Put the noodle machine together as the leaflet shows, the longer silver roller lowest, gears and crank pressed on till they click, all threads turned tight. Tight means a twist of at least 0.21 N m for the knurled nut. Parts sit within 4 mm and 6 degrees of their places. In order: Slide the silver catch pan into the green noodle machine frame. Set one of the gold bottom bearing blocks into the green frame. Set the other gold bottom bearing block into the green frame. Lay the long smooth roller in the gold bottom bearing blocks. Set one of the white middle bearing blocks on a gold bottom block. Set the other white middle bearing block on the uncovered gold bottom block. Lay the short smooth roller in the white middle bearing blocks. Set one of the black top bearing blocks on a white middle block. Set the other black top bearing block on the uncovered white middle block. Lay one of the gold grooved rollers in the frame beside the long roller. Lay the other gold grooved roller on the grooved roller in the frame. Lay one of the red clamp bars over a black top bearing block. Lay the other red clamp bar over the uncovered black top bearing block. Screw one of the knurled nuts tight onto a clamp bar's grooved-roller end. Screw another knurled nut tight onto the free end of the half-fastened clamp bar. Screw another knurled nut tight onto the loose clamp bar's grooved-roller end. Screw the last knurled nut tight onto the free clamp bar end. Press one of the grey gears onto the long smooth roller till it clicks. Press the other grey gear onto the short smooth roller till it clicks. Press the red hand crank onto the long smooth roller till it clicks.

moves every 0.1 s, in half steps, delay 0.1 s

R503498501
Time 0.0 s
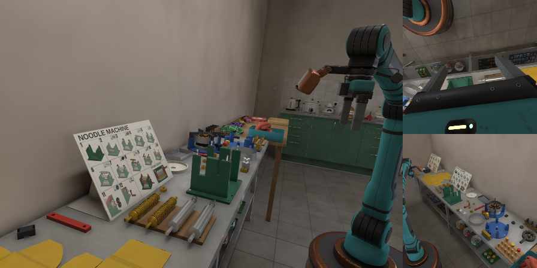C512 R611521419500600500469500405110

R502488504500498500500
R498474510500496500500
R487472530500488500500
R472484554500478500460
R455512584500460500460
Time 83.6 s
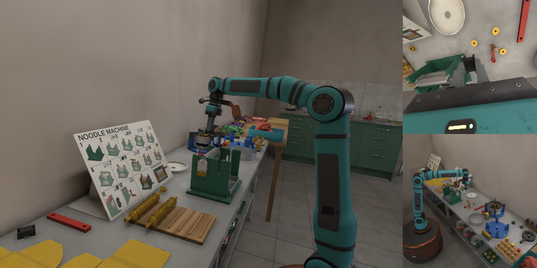C512 R514558547489599495537509592025

B502524501
B501516500
B500508499
hold
hold
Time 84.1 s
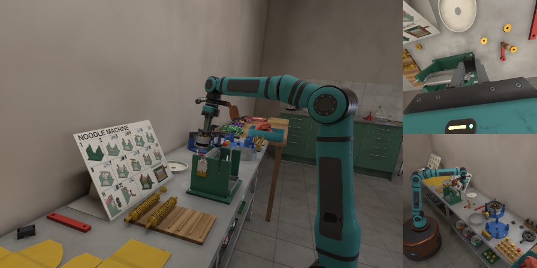C512 R512558540489599495537509592025

hold
hold
R513498481
R526496462
R545476435
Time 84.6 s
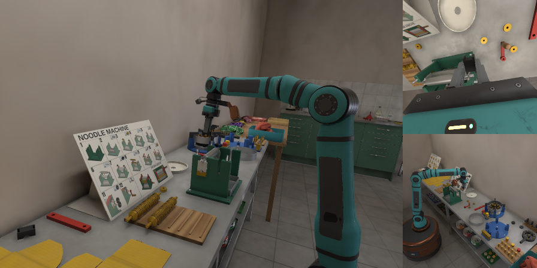C512 R513558538489599495537509592025

R558456419
R558454421
R550468431
R536508449
R525544464
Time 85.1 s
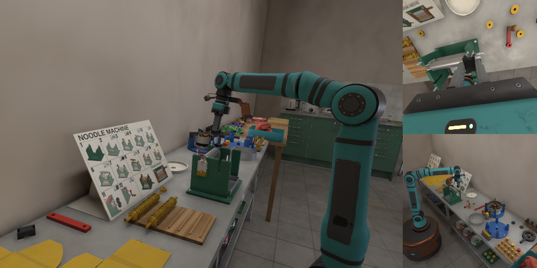C512 R524553524488599495537509592025

R516562477
R509558487
R506542493
R502526495
R501512497
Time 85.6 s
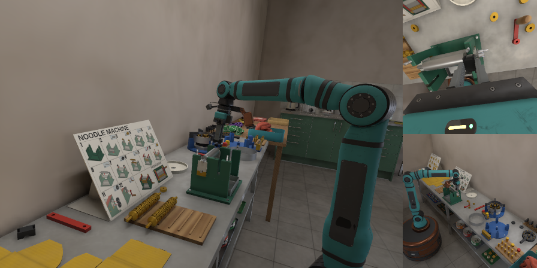C512 R526564521489599495537509592025

hold
hold
hold
R501506497
R501514497
R501518497
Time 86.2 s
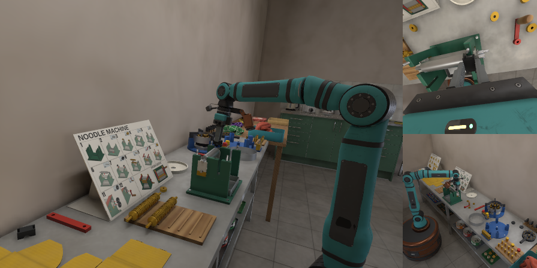C512 R525565521489599495537509592025

R501520497
R501518497
R501518497
R501516497
R501514497
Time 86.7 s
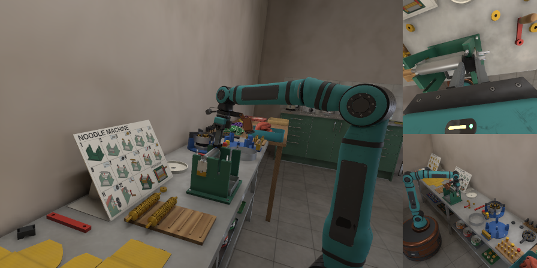C512 R525569521489599495537509592025

hold
R501504497
hold
hold
hold
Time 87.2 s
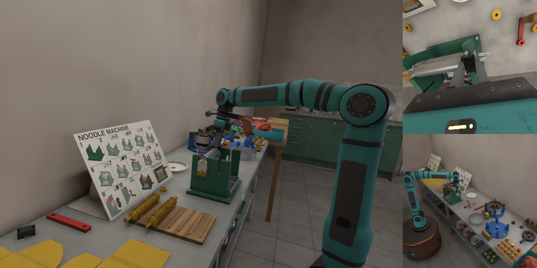C512 R525571521489599495537509592025

R501498497500500500510
R501498497500500500508
hold
hold
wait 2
R501476497
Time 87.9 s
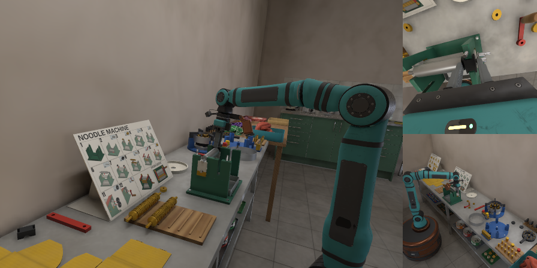C512 R525571521489599495537509592033

R502456495500498500500
R499440474502492499500
R495440445504482500500
R484450402508458499500
R473462367511434500527
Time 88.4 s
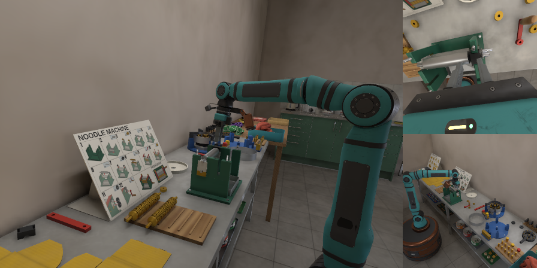C512 R524562514490599495528507596033

R454478345514408498500
R440490338516392497500
R426498342518378496500
R416504349519370494500
R410508361519364494500
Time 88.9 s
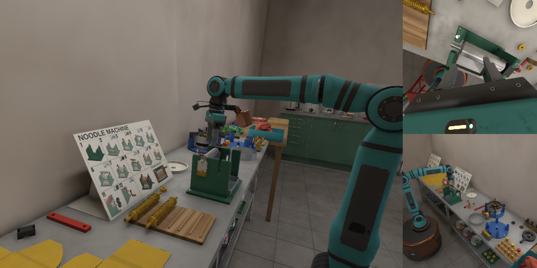C512 R512560483494600501454496589060

R405510369518360492500
R403510379517360490500
R400510387517360488500
R399512394516360486500
R397512400516360486500
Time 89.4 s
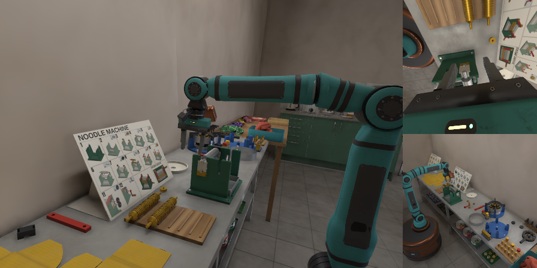C512 R492562458497599510400496509060

R397514404517362484500
R397514408517362484500
R394514412516362482500
R394516416518362481500
R390516418519362478500
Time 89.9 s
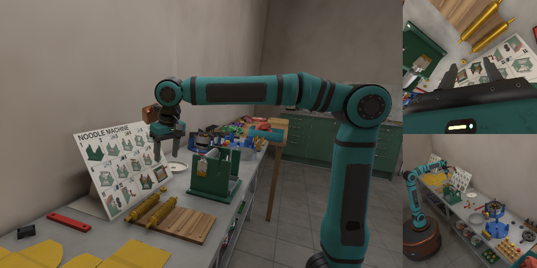C512 R471565439495598519439513422060

R389518421520362476500
R384518423520362476500
R381520427521364473500
R377522428523364472500
R374526430524364471500
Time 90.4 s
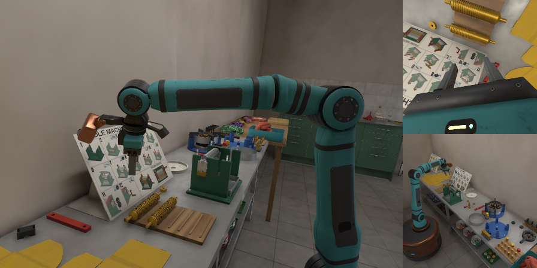C512 R447569422490596528534529410060

R367530431526366471500
R362534433528366470500
R356538434530368469500
R349544434531370466500
R347550438532376468500
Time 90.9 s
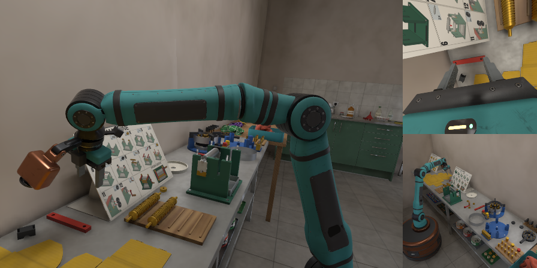C512 R418576408482592534596525484060

R345560443531384471500
R357572451528398474500
R372582459525414478500
R408580472519438485500
R442568483511462491500
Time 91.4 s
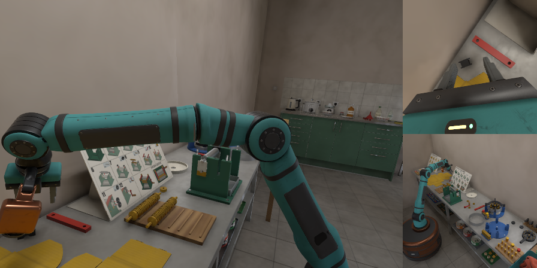C512 R390592398474590536584503553060

R474546492
R490528498502494499500
hold
R502504499
hold
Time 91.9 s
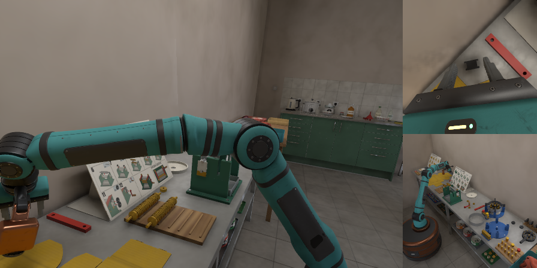C512 R386599396473589537580500560060

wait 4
R502496504
R502496505
hold
hold
hold
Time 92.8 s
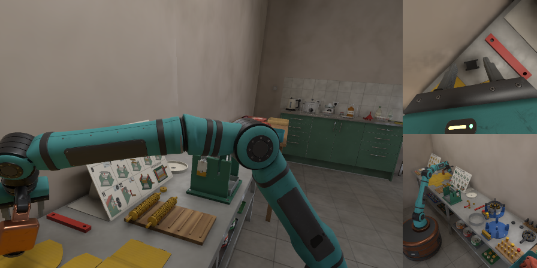C512 R386599397473589536580500560060

R504512500
R506530499
R506546499500502500500
R504552500
R504548500
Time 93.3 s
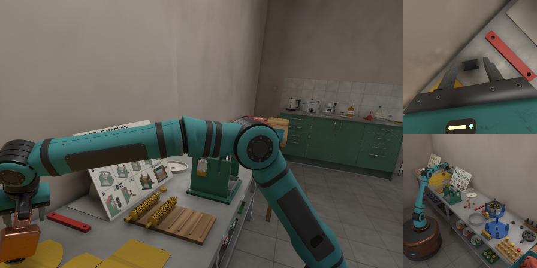C512 R387605397473589537581500559060

R503538501
R503524501
R503510501
hold
R503496501498500501460
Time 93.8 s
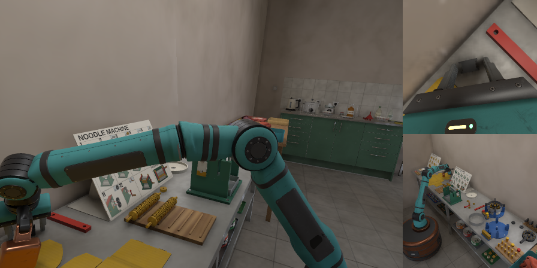C512 R387611397473589537581500559060

R503496501498500501460
R503496501500500500460
R503496501500500500461
hold
hold
R510478502
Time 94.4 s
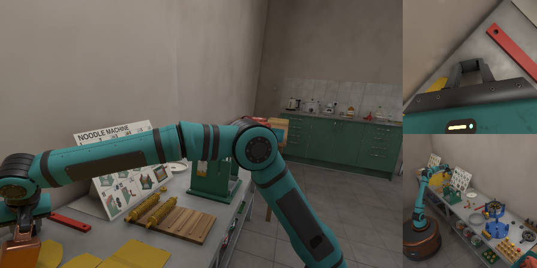C512 R387611397473589536581500559039

R527462501
R569450502
R613454501
R650468502
R667484501
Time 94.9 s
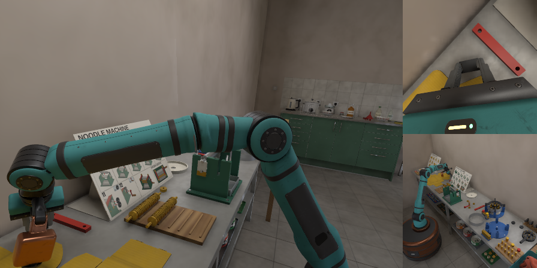C512 R402604397473589537581500559039

R657500503
R637512501499498498500
R606518502
R580522501
R554524502
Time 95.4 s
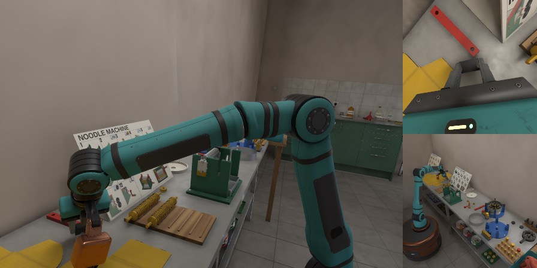C512 R428606397473589536580500560039

R536524501
R522520501
R513516500500500500511
R506510499
R503504501
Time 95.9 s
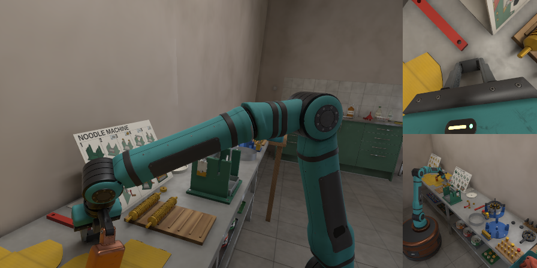C512 R433611397473589536580500560050

hold
hold
hold
R503482501498504501500
R503466501493512503500
R504452500476540509500
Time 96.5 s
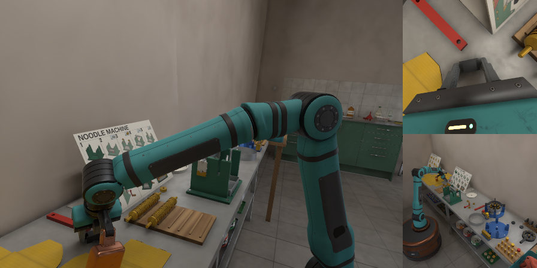C512 R433609397473589536581501558050

R504448500456572514500
R507450501442598518500
R507452501435610516496
R507454501431616514500
R505454502432616511500
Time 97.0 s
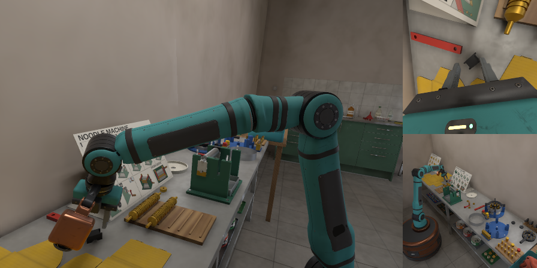C512 R434600397480597514598521493046

R506458504437610507500
R504464505444598501500
R504484505452582500500
R503504503462564498500
R503514501474544496500
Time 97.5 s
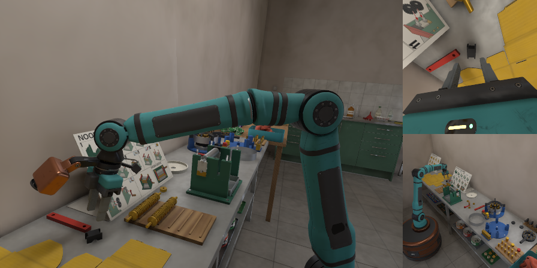C512 R434595398480597489569506428046

R503512501484526499500
R503508501
hold
hold
hold
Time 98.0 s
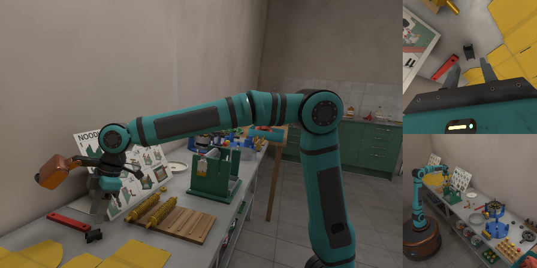C512 R434597398479597484560500420046

hold
R502512499
R504528498
R504546498
R503552501
R503548501
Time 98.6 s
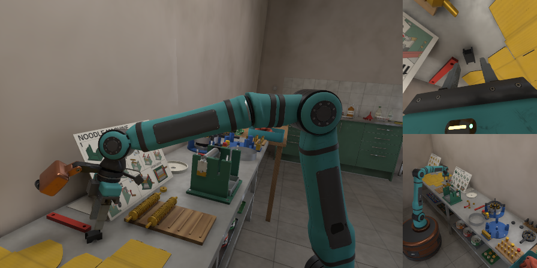C512 R434603397479597484560500420046

R503538501
R503522501
R503510501
hold
R503498501500500500460
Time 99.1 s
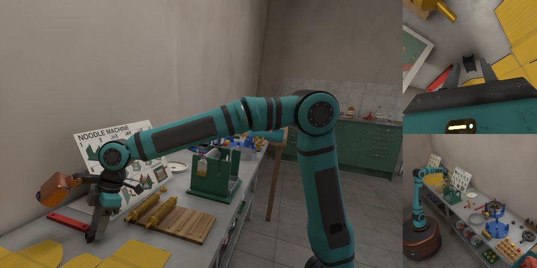C512 R434609397479597484560500420046

R503498501500500500460
R503496501500500500468
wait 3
R509476505500502500500
R519454509500504500500
R550424523500510500500
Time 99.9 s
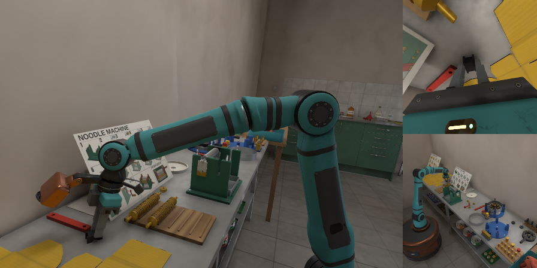C512 R435607398479597485560500420025

R582406540500516500500
R612398557500524500500
R624398571500532500500
R629404580500536500500
R627408587500540500500
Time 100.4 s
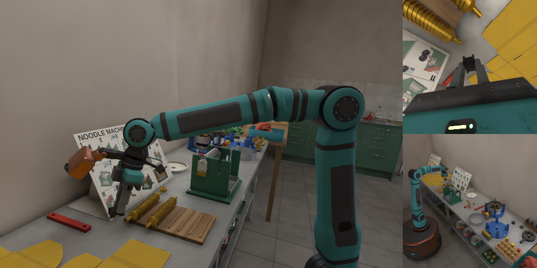C512 R453589407477596487547500412025

R626410594501544497500
R624412599501546497500
R621414606501548497500
R619416611502548499500
R616416614502548499500
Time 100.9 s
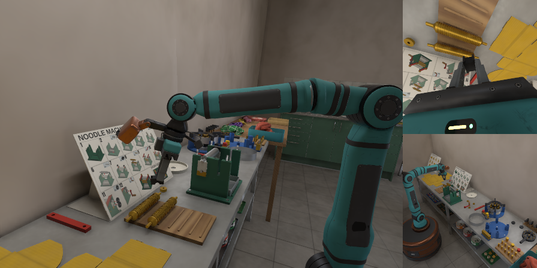C512 R478571427475597495517499401025

R612418620502548499500
R606424627502546499500
R601432634502546499500
R593446642502542499500
R584464646502538499500
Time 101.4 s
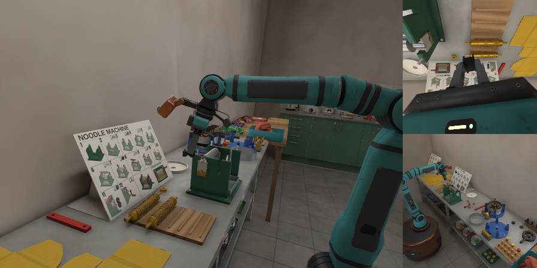C512 R500556453474597503484499401025

R565500633502530499500
R545532609502524499500
R525554574504516498500
R514560544502512499500
R505548522
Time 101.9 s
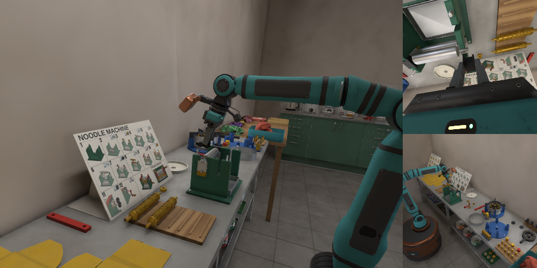C512 R510558476476597508466499406025

R504534509
R501516502
hold
hold
hold
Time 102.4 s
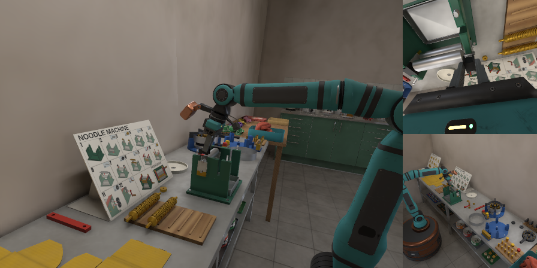C512 R511564478476597509464499407025

hold
hold
hold
R501498497
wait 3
R501506497
R501514497
R501520497
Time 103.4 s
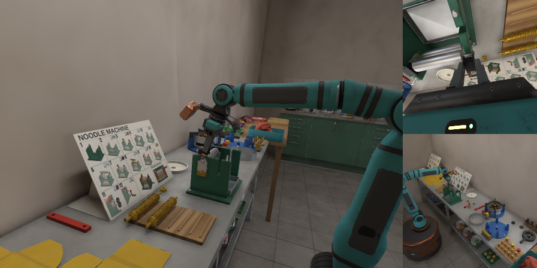C512 R511565477476597509464499407025

R502520499
R502518499
R502518499
R502516499
R502514499
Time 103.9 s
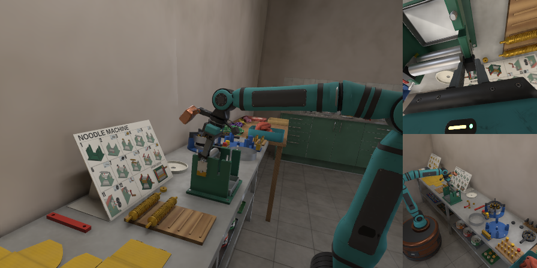C512 R510569477476597509464499407025

hold
hold
hold
hold
R502498499502500499510
R502498499502500499508
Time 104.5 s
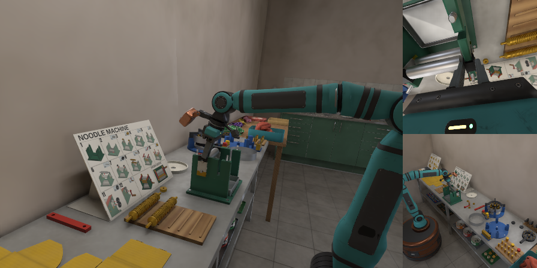C512 R510571477476597509464499407025

hold
hold
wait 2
R502474499
R500452496500498500500
R489436481502488499500
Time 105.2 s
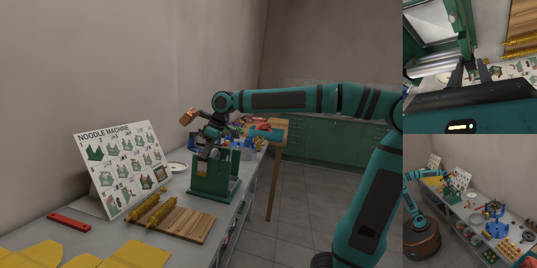C512 R510569477476597510464500407033

R475440459502474495519
R449468427506446489500
R428500394508420483500
R412532373511394480500
R407556362510376478500
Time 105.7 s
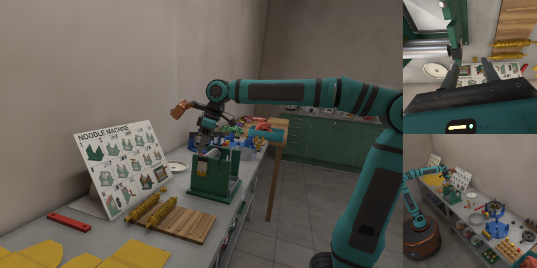C512 R502562465480598506496505400052

R407572362509364476500
R410584365506362475500
R417598375505372478500
R428606390502388481500
R448598418500416487500
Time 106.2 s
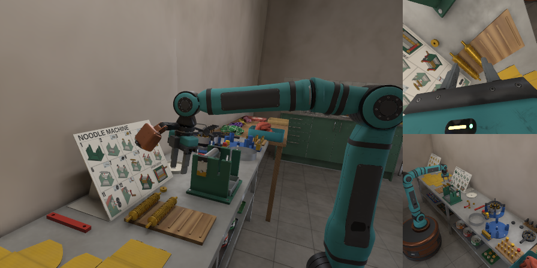C512 R483579438495600501578505437052

R468582449498444490500
R484556474498470495500
R495536489497486499500
hold
R502506499
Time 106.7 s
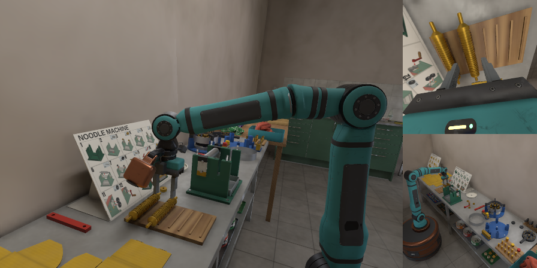C512 R477593429500600500594500466052

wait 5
R503498501
hold
hold
R503518501
R503538501
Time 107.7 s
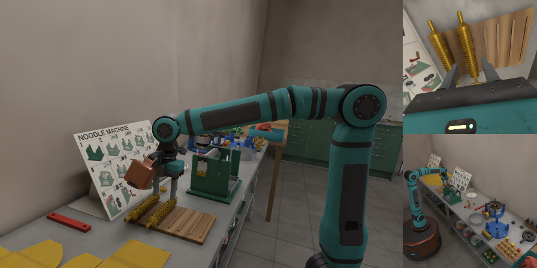C512 R477593429500600500594500466052

R503558501
R503564501
R503560501
R502548499
R502528499
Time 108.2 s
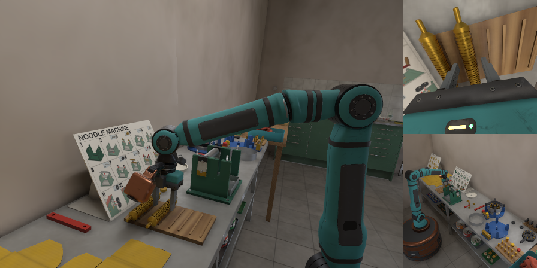C512 R477605429500600500594500466052

hold
hold
R503498501500500500460
R503498501500500500460
R503498501500500500460
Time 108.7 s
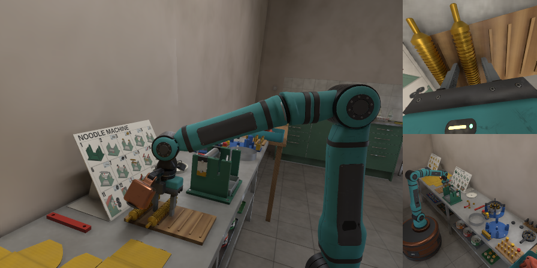C512 R477608429500600500594500466037

R503498501500500500468
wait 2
R503474501
R507446506
R521402521
R538366540
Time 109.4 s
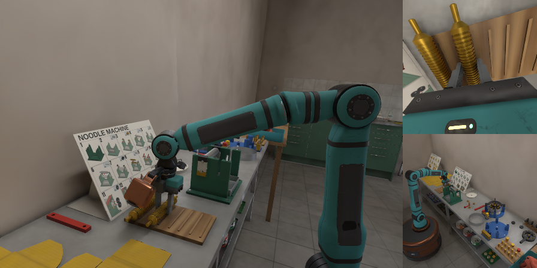C512 R478604430500600500594500466031

R556350560500502500500
R570348576500504500500
R581358591
R591370599500504500500
R600384608502504499500
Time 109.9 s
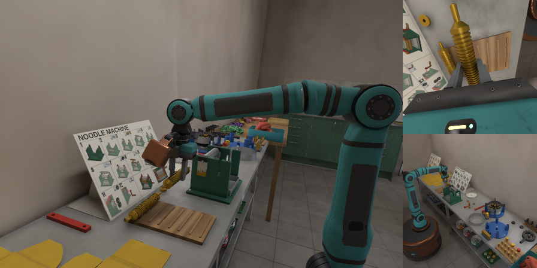C512 R490575443500600499594500465031

R605398615502504499500
R611414623
R615430628
R621454632
R622478633
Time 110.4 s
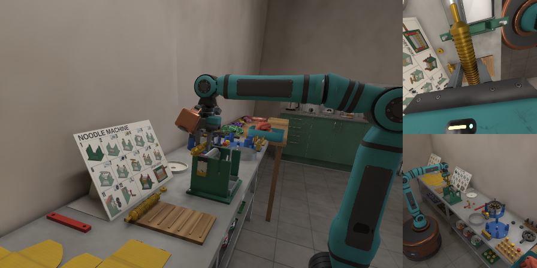C512 R511557468499600499593500463031

R617516627
R605546615
R580564584
R553564555
R528550529
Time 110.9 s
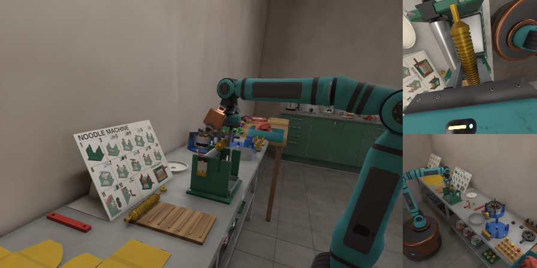C512 R532563491499600499593500463031

R513532514
R506514504
hold
hold
hold
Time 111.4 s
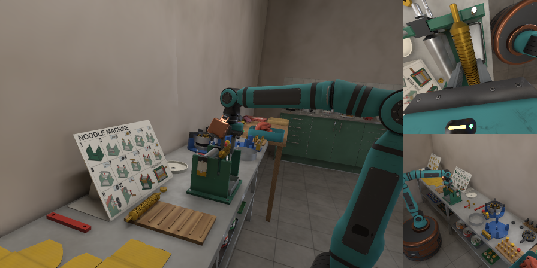C512 R534569494500600500593500463031

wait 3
R501496497
hold
hold
R498502495
R497510493
R498518495
R500526496
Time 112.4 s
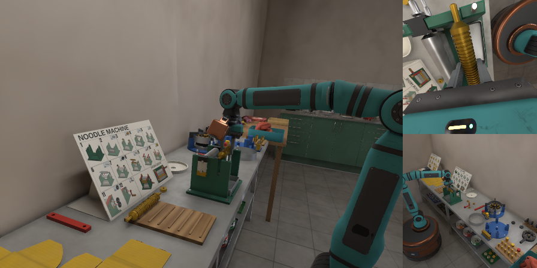C512 R534572493500600500593500463031

R501544497
R501560497
R501568497
R502564499
R502550499
